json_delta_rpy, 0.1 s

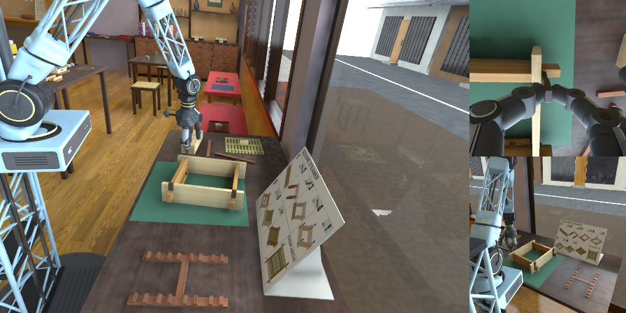R 561 211 134, 1 8 -100, 29 95 8, 2, tips 0 -14 175, 30 94 176, 0 11 178, -30 94 177. Camera 479 -937 663, 23 86 -45, 97 -21 9

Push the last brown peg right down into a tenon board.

{"arm": {"position": {"x": 0.0, "y": 0.0, "z": -2.5}, "grip": 0.00}}
